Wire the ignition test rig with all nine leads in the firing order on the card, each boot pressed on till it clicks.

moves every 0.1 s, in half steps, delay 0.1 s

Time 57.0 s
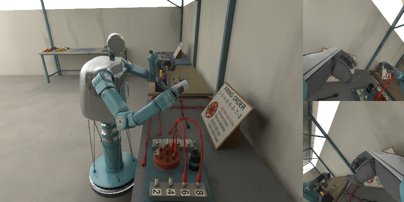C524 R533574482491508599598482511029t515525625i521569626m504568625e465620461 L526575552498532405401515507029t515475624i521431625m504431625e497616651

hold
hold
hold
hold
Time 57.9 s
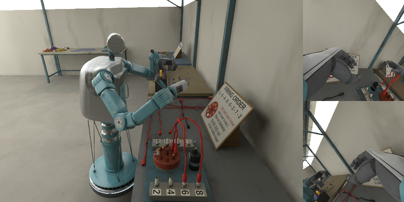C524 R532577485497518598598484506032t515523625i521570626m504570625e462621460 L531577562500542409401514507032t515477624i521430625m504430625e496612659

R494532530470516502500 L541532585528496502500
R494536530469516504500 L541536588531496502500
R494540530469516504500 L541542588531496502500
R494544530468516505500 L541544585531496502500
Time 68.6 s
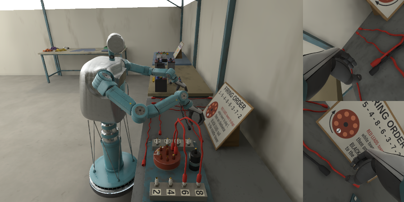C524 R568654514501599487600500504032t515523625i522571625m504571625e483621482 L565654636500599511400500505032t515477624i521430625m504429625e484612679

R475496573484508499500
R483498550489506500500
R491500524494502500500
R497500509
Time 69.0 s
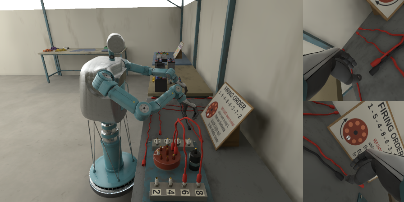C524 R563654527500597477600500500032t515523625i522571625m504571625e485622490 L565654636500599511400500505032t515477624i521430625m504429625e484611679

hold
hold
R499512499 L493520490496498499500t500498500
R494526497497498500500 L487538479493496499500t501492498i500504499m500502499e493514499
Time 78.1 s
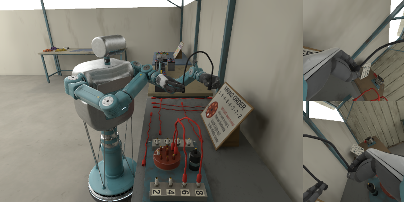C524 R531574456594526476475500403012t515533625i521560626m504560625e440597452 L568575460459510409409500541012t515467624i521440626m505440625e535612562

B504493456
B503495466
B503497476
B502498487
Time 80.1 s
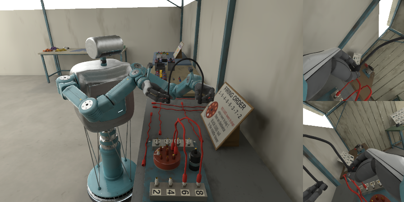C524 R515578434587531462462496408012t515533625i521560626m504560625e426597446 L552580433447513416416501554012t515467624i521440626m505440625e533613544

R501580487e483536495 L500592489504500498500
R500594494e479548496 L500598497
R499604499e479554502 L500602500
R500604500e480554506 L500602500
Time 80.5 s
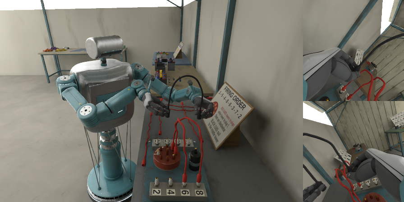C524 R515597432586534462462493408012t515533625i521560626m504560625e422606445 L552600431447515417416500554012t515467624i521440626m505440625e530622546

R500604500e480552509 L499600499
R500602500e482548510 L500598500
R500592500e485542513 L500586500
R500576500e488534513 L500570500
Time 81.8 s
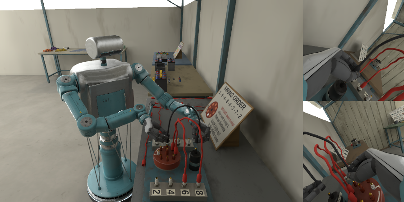C524 R515627432586533461462492408012t515533625i521560626m504560625e416622449 L552629431447516417416502554012t515467624i521440626m505440625e522632547

R497542500491500495500t502515495e488534519 L497540500499500499500
R497538500494500497500e491532519 L499536501
R500528500 L500526500
R500518500 L500518500500500497500t503480493
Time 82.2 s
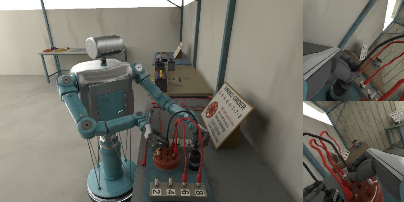C524 R514635432587528460462488408012t515533625i521560626m504560625e415627452 L552637431447515417416502554012t515467624i521440626m505440625e519635546

R500512500 L500514500
R500508500
R500504500499500501500 L499508499
Rt501517494i499488496m501494497
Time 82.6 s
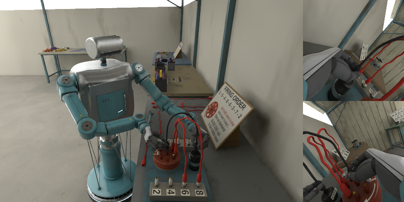C524 R514637432587528460462488408012t516533625i521560626m504560625e414628453 L552638431447515416416504554012t516467624i521440626m505440625e518635545

Rt501519493i499486495
Rt502523492i499484494m501493497 Lt502479492i499515494
R500508500t502525490i499482493m500492496 L499512501500500500500t502476490i499517493m500509496
R500514500499500501500t502526490 L499518501500500497500
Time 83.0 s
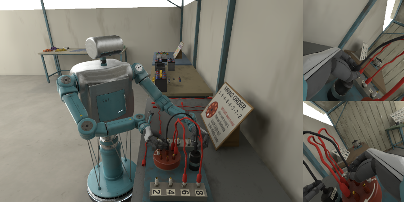C524 R514637432587528460462487408011t516534624i521560626m505560625e414628453 L552638431447515416416504554012t516467624i521440626m505440625e518635545

R501522501494500503500 L497528500498500496500
R503530500493500504500i499481493 L499532499498500493500t502477491i499518493m500510496
R500532500494500506500t500525490e498518517 L499534501500500494500
R500534500497500506500e496522518 L499538501501500496500
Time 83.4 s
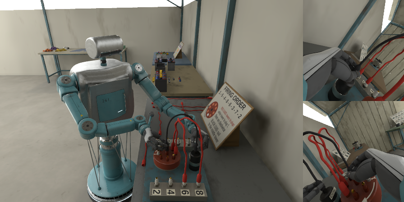C524 R514639432587526459462482409010t519535624i522562626m504559624e414629455 L552640431448514416416509553012t517466623i521439626m505439626e515636543

R501528499499500504500i498479491 L497534500
R501526499t499524490i498480492m500493498
hold
L500528500504502501500
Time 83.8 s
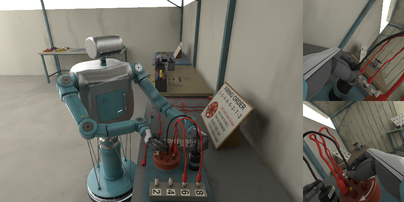C524 R514640432587526458462480410010t520536624i522563626m504559624e414631456 L552642431449514415416511553012t518465623i521438626m504439626e514636542

hold
hold
R501512499 L499514501
R501502499 L499502501
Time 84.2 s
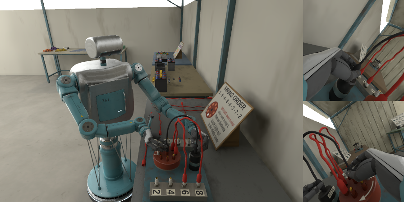C524 R514640432587526458462480410010t520536624i522563626m504559625e414631456 L552642431448514415416511553012t519465623i521438626m504439626e514636542

R501496499 L499496501
R501496499 L499494501
R499496499
Rt500522491i499482493m501494497 Lt502477491
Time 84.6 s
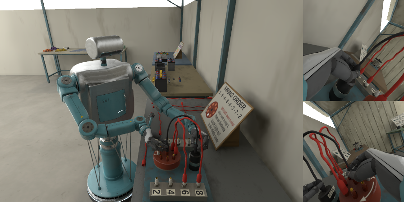C524 R515640432586528458463480409010t518536624i521562626m503559625e414630455 L552641431448516416416510553012t517465623i520438626m504439626e515637544

R500498500t500517494i499485495m501496498
R500498500t500520492i499484494m501495498
Rt500517494i499487496m500496498 Lt502483494i500515495m500508497
R499500499t500506499i500496499m500498500 L500498500t501494498i500505499m500503499
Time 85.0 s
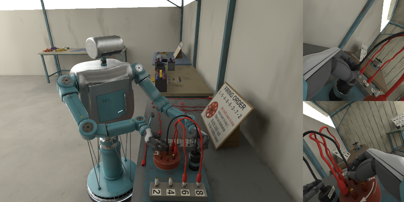C524 R515640432586528458463481409011t518535624i522562626m504559625e414630455 L552641431448516416416510553012t517465624i520438626m504439626e515636544

Rt500499500i500501500m500501500 L499500499t500501500i500499500m500499500
Ri500501500 Lt500501500i500499500m500499500
Rt500499500i500502500m500502500 Lt500501500i500498500m500498500
R494500503t500499500i500503500m500503500 L502498504t500502500i500498500m500498500
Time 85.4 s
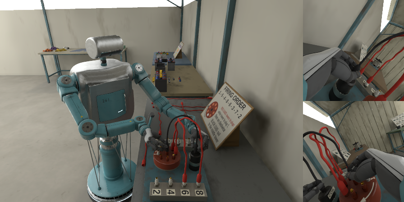C524 R514639432587528458463480409015t518532625i522564626m504560625e414630455 L552641431448515416416510554016t517468624i520436626m504437626e515636543

R487498505t500495499i500505499m500506500 L506496511t500506500i500494499m500494499
R478494509t499492499i500505499m500507500 L515494522t499507500
R471488514t498494500 L519488529i501497499
R469474512i499501500 L519472529
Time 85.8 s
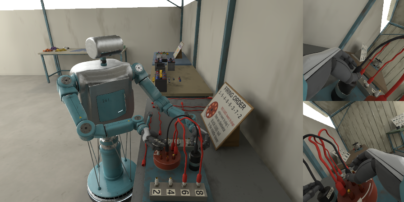C524 R510638434586528458463480409027t517526624i522569625m504568625e411632454 L554639435448516416416510553028t516474624i520430625m504431625e517637547

R475458509e488490481 L515456522i501501500
R485434505t499500500e499478477 L509432514e536478529
R494414503e511470480 L503410506t499501501e543468524
R499400501e518466481 L501398501e543460519
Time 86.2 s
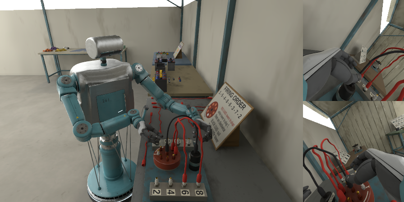C524 R506625435587528458463481409029t516525625i521569625m504568625e410628450 L556626438448516416416510553029t516475624i521431625m504431625e524633553

R500396500e522460482 L500396500
R500396500e525456485 L500394500
R501396501e527454487 L500392500
R500394500e528452488 L500392500
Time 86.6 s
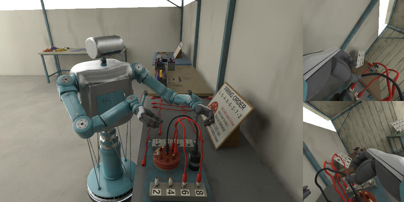C524 R506603436587528458463481409028t515525625i521569625m504568625e415619446 L556603438448516416416510553029t515476625i521431625m504431625e531624554

R499396499e528448491 L500394500
R500398500e528446494 L501398501
R501404501e527446495 L500402500
R500426500 L500424500
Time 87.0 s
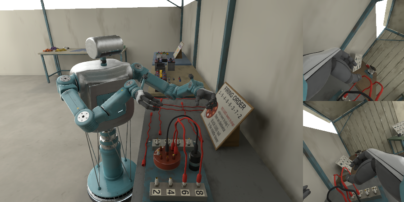C524 R506581435586528458463481409028t515525625i521569625m504568625e421608445 L556582438448516416416510554029t515476625i521431625m504431625e536614550

R500450500 L500450500
R500476500 L500476500
R500492500
hold
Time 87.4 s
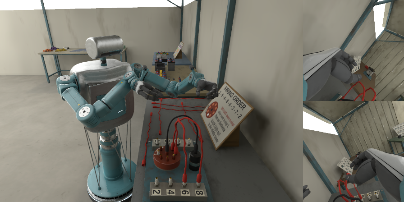C524 R506574435586528458463481409028t515525625i521569625m504568625e423604445 L556575438448516416416510554029t515476625i521431625m504431625e537610548

hold
L500500500 B500499501
B498495506
R500500500 B495486515
B492475525
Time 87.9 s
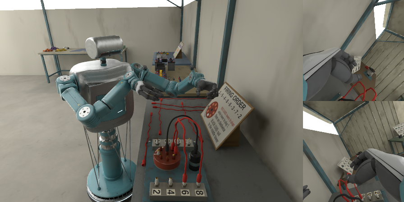C524 R507575437587528460465480409028t515525625i521569625m504568625e422604444 L556575441450515415415510552029t515476625i521431625m504431625e534610550

B490464536
B488455545
B486448552
B485442557
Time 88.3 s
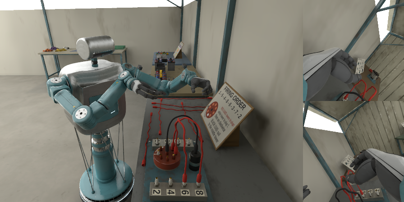C524 R503575442592528472476480405028t515525625i521569625m504568625e418604439 L552575453461515409409510540029t515476625i521431625m504431625e516610558

B484438562
B484436564
B484436565
L501500499 B484437563
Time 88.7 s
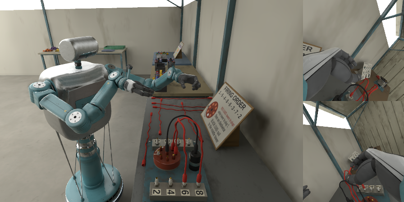C524 R496574449595528490495480402028t515525625i521569625m504568625e414604430 L542575469479515403403510522029t515476625i521431625m504431625e487610566

B485441560
B486446555
B487452548
B489460540
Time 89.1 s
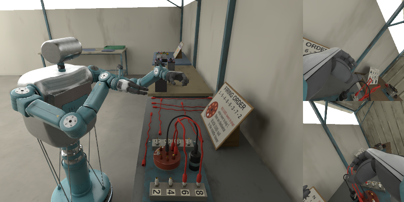C524 R490574455596528506512481403028t515525625i521569625m504568625e412604422 L532575482496516401401510506029t515476625i521431625m504431625e461610568

B491470531
B494480521
B497491510
hold
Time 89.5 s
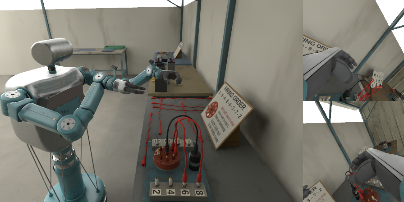C524 R487574456595528513518481404028t515525625i521569625m504568625e412604418 L527575486503516401400510499029t515476625i521431625m504431625e450610568

hold
hold
hold
R500504494499494510500t500501500i500499500 L491504524508500500500i500499500
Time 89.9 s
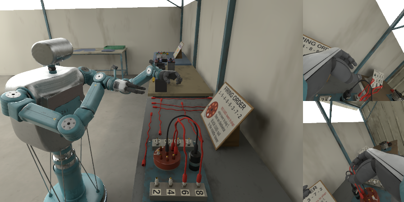C524 R487574457595528512518481404028t515525625i521569625m504568625e412604419 L527575486503516401400510499029t515476625i521431625m504431625e451610568

R501508487498488520500 L483508553517500502500t500501500i500498500m500499500
R501512484496486527500 L476514571523498502500
R501518482494484530500 L474520574526500502500
R501524482492480531500 L472526579528500502500
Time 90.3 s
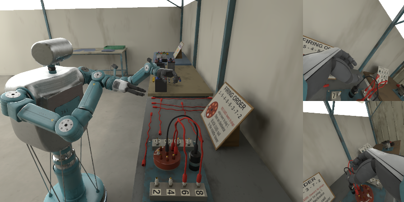C524 R487578454587545520531482407027t516526624i521568625m504568625e411603415 L523578500503530405400509499032t515476625i521429625m504430625e447609580

R502528480492480531500e491490469 L473528581528500502500
R502532483491480533500e492476462 L474532580530500501500
R504534482490480531500e490462455 L475534578531500502500
R504538482488478530500e488464458 L475538576530500503500
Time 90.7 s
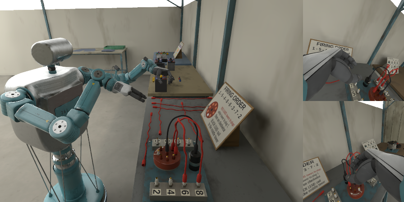C524 R487585451571565528548485413027t516526624i521568625m504568625e409599407 L517586517504550413400508500032t515477625i521429625m504430625e441606593

R504538482488478530500e488476469 L474538574528500502500
R504540484485478530500e491488480 L474542571530502501500
R504544487484478529500e495494487 L476544571531502502500
R504546487484478526500 L478546570530500503500
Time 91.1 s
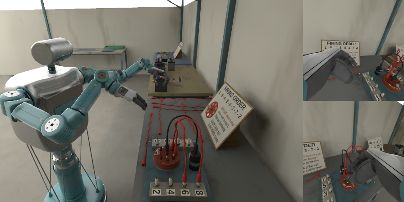C524 R487594447550581530564489424027t516526624i521568625m504568625e407595402 L512595533503567426400507502032t515477625i521429625m504430625e433602604

R504548484484478526500 L476546566530500503500
R502548486481478526500 L478548564531500502500
R504552487479476525500 L478550561530500501500
R504554490479476522500 L480552559530500501500
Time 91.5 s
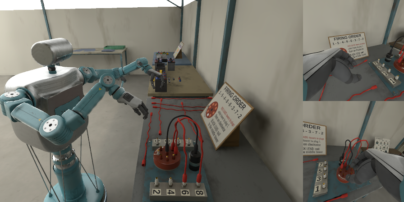C524 R487605444529592525577493437027t516526624i521568625m504568625e406595401 L507606547502581442400505503032t515477625i521429625m504430625e425597613

R504554490478476520500 L480554556531502502500
R503556491478476520500 L482556554531502502500
R504558493476476519500 L483558553531500502500
R504560493476476516500 L483560550530500501500
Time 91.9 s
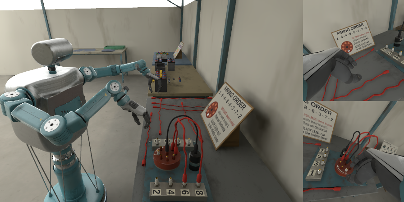C524 R487618442511598513588496453027t516526624i521568625m504568625e407596402 L503618559501592462400503504032t515477625i521429625m504430625e418591618

R503562494475474515500e502502504 L481560546530502501500
R501564496475474512500 L483562541531502499500
R501564496475474512500 L485564539533500501500
R501566496473474511500 L488566533531500502500
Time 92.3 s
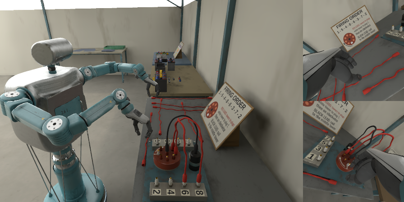C524 R487631440501600496596498471027t516526624i521568625m504568625e407598404 L499632569501599483400502506032t515477625i521429625m504430625e414586621

R503566497473474508500 L489566529530502501500
R501566499475476506500 L489566523530502501500
R499566499475476506500 L492564517528500499500
R499568501480482503500 L496568510521500501500
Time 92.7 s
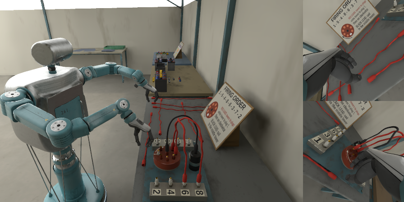C524 R487645439497597476599500489027t516526624i521568625m504568625e407602406 L497646575501600504400500507032t515477625i521429625m504430625e415590620

R499564501489490500500 L499564504513502501500
R500540500 L499540501
R500514500500498500500 L500514500501500499500
hold
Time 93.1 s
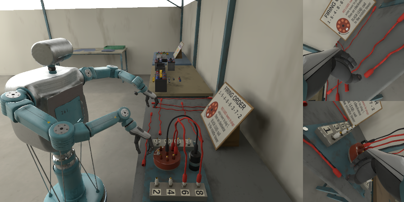C524 R487654439498596471600500494027t516526624i521568625m504568625e407606407 L497654576501599510400500507032t515477625i521429625m504430625e416595619

hold
L500500500
hold
R499510501 L497508497
R497528506503502500500e497508503 L497522492
R496546510e497516506 L497540486
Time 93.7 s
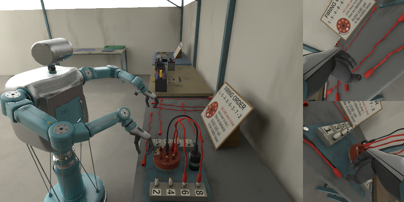C524 R487655439498596472600500494027t516526624i521568625m504568625e406607407 L497656576501599510400500507032t515477625i521429625m504430625e416596618

R496554510503500500500e495524509 L495554485
R495554509503500500500e492526506 L495560487
R493542504 L497552494
R489530500 L499540499
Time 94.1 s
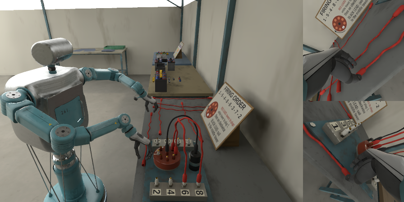C524 R486666441498596474600500493027t516526624i521568625m504568625e405612409 L496667573501600510400500507032t515477625i521429625m504430625e417603616

R484514502 L500524500
R482506502 L500512500
R483508500 L500504500
R489512500
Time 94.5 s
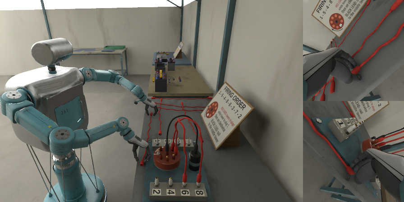C524 R482669441498596474600500493027t516526624i521568625m504568625e404613407 L496671573501600510400500507032t515477625i521429625m504430625e417605616

R494512500
R497510500
hold
Li500501500
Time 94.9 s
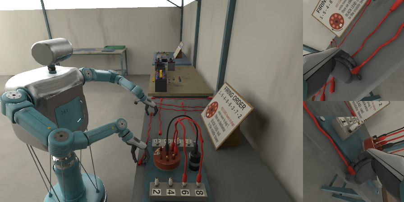C524 R481671441499596474600500493027t516526624i521568625m504568625e403614407 L496671573501600510400500507032t515477625i521429625m504430625e417605616

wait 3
Ri501500500
L500502500
hold
hold
Rt500504500i500496500m500497500 Lt500495500i500504500m500504500
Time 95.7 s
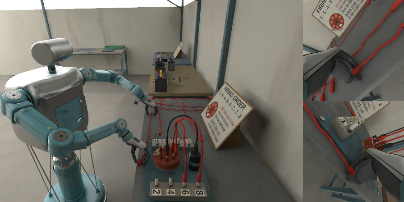C524 R481671441499596474600500493027t516526625i521568625m504568625e403614407 L496671573501600510400500507032t515477625i521430625m504430625e417605616

Rt500505500i500495500m500496500 Lt500494500i500505500m500505500
R499502501t500505500m500496501 Lt500494500i500505500m500505500
Rt499505500i500494500m500496501 Lt500494500i500506500m500505500
Rt499505500i500494500m500495500 Lt500495500i500506500m500505500
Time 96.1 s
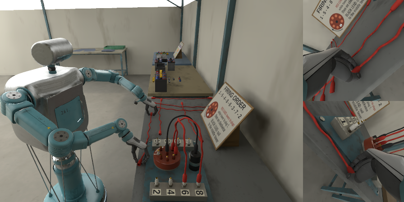C524 R481671441499597474600500493018t515531625i521565626m504564626e403614407 L496671573501600510400500507020t515470625i521433626m504436625e417605616

Rt500505500i500496500m500494500 L499504501501500501500t500495500i500507500m500505500
R499504499t500499500i500498499m500494500 Lt500500499i500507500m500500499
Rt501506498i500493498m500498499 Li500508499m500500499
Rt501515495i499488496m501497497 L499504501
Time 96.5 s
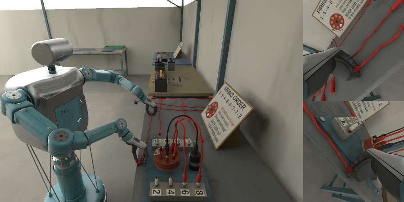C524 R481671441499597474600500493014t515532625i521563626m504560626e403614407 L496671573501599510400501507017t515469625i521438627m504437625e417605616

Rt502523492i499485495m501495497 Lt501490498i500507497m500504499
Rt502523492i499485495 Lt502481495i499510496m501506498
Rm500494497 Lt502475492i499514495m501507498
Rt502521492m500493497 Li499515495m501507498
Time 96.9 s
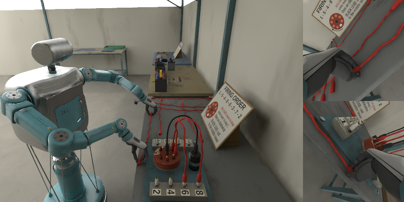C524 R481671441498597474600500493012t515534624i521562626m504560625e403614407 L496671573501599510400500507013t515467624i521439626m504438625e417605616

Ri499484495 Lt502478492m500508497
hold
L500504500
hold
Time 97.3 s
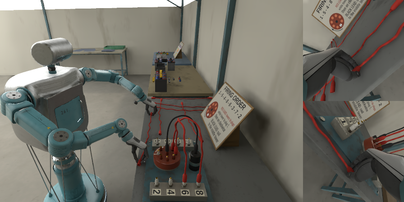C524 R481671441499597474600500493012t515534624i521562626m504560625e403614407 L496671573501599510400500507013t515467624i522439626m504439625e417605616

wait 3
R500496500501500501500 L500498500
R500478500503500500500 L500478500497498500500
R501452501507500498500t502517494i499487495m500495498 L501452499493498499500
R500426503517502500500t502515495i500489496 L500426494483496500500
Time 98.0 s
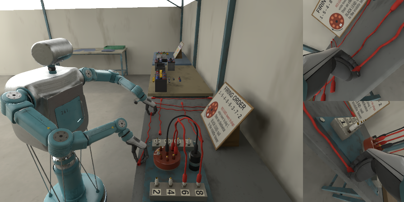C524 R481668442499597475600500493012t514534624i521562626m504560625e403613405 L496668573501600509400500506013t515467624i522439626m504439625e417602617

R502410504525506499500m500496498e496468472 L498412490473494502500
R503400506532506498500e496464469 L498400487466490501500
R506394503537506496500t503516495e493464469 L497394480463490501500
R508394494540506496500e491468469 L496394469460490501500
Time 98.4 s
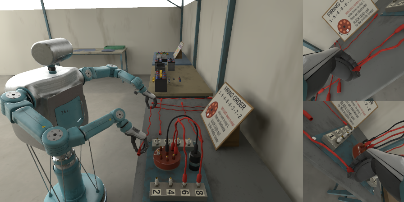C524 R482649443500600495599500490013t514534624i522562626m504561625e402606399 L496649570500599489400501501013t515467624i522439626m504439625e414588621

R510396487540506496500 L499398458460490501500
R512400478538506495500 L499402446462490500500
R515406473535506495500 L498406441463490498500
R515412467535506495500 L497412434465490497500
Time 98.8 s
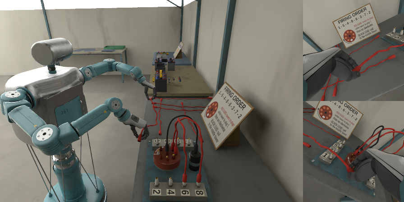C524 R484627441503597523599500485013t515534624i522562626m504561625e400601393 L495627559502593463400500493013t515467624i522439626m504439625e412582622

R516416466535506495500 L498418429465490497500
R516420463534506493500 L499422422465492497500e528542485
R516422463534506493500 L501424421466492495500e538550478
R515426461534506493500 L499426417464490494500
